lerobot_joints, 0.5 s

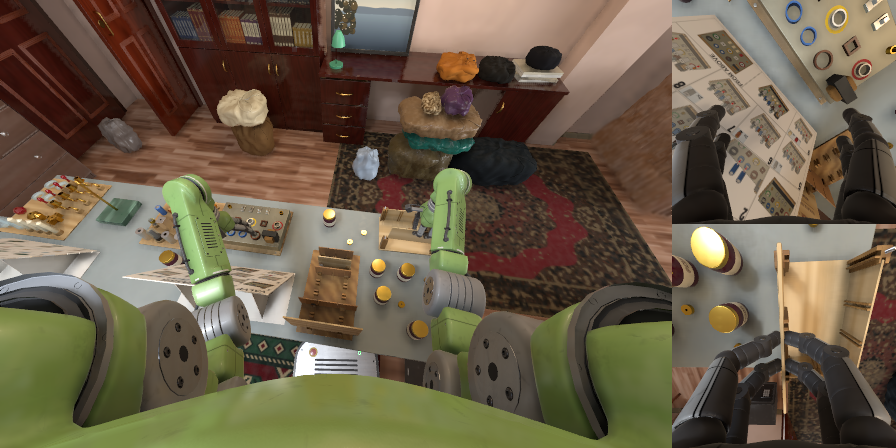R joints 14 -7 66 39 45 -123 35, 514 -298 166, -1 3 -100, 99 -11 -2, 0, tips 18 -8 146, 18 6 146, -18 6 146, -18 -8 146. L joints 24 -25 75 61 124 143 -128, 428 352 220, 0 0 -100, 67 -74 0, 126, tips 18 74 147, 18 -74 147, -18 -74 147, -18 74 147. Torso joints 842. Base. Camera 102 1 878, 52 1 -85, 2 -100 0
{"right_j1.pos": 14.1, "right_j2.pos": -7.3, "right_j3.pos": 66.5, "right_j4.pos": 38.9, "right_j5.pos": 44.5, "right_j6.pos": -123.2, "right_j7.pos": 35.3, "right_grip.pos": 0, "right_thumb_x.pos": 18.4, "right_thumb_y.pos": -7.9, "right_thumb_z.pos": 145.6, "right_index_x.pos": 18.4, "right_index_y.pos": 5.7, "right_index_z.pos": 145.6, "right_middle_x.pos": -18.4, "right_middle_y.pos": 5.7, "right_middle_z.pos": 145.8, "right_ring_x.pos": -18.4, "right_ring_y.pos": -7.9, "right_ring_z.pos": 145.7, "left_j1.pos": 23.9, "left_j2.pos": -25.1, "left_j3.pos": 74.6, "left_j4.pos": 61.2, "left_j5.pos": 123.8, "left_j6.pos": 142.8, "left_j7.pos": -127.6, "left_grip.pos": 100, "left_thumb_x.pos": 18.4, "left_thumb_y.pos": 74.0, "left_thumb_z.pos": 146.6, "left_index_x.pos": 18.4, "left_index_y.pos": -74.1, "left_index_z.pos": 146.5, "left_middle_x.pos": -18.4, "left_middle_y.pos": -74.1, "left_middle_z.pos": 146.5, "left_ring_x.pos": -18.4, "left_ring_y.pos": 74.1, "left_ring_z.pos": 146.5, "t1.pos": 842.5, "forward.pos": 0.0, "left.pos": 0.0, "turn_left.pos": 0.0}

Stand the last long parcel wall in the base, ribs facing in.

{"right_j1.pos": 12.7, "right_j2.pos": -7.4, "right_j3.pos": 65.1, "right_j4.pos": 39.5, "right_j5.pos": 41.7, "right_j6.pos": -121.4, "right_j7.pos": 35.3, "right_grip.pos": 0, "right_thumb_x.pos": 18.4, "right_thumb_y.pos": 13.4, "right_thumb_z.pos": 133.4, "right_index_x.pos": 18.4, "right_index_y.pos": -24.2, "right_index_z.pos": 126.3, "right_middle_x.pos": -18.4, "right_middle_y.pos": -24.3, "right_middle_z.pos": 126.8, "right_ring_x.pos": -18.4, "right_ring_y.pos": 22.7, "right_ring_z.pos": 126.5, "left_j1.pos": 23.9, "left_j2.pos": -25.1, "left_j3.pos": 74.5, "left_j4.pos": 61.2, "left_j5.pos": 123.8, "left_j6.pos": 142.8, "left_j7.pos": -127.6, "left_grip.pos": 100, "left_thumb_x.pos": 18.4, "left_thumb_y.pos": 74.0, "left_thumb_z.pos": 146.6, "left_index_x.pos": 18.4, "left_index_y.pos": -74.1, "left_index_z.pos": 146.5, "left_middle_x.pos": -18.4, "left_middle_y.pos": -74.1, "left_middle_z.pos": 146.5, "left_ring_x.pos": -18.4, "left_ring_y.pos": 74.1, "left_ring_z.pos": 146.5, "t1.pos": 842.5, "forward.pos": -0.1, "left.pos": 0.0, "turn_left.pos": 0.0}
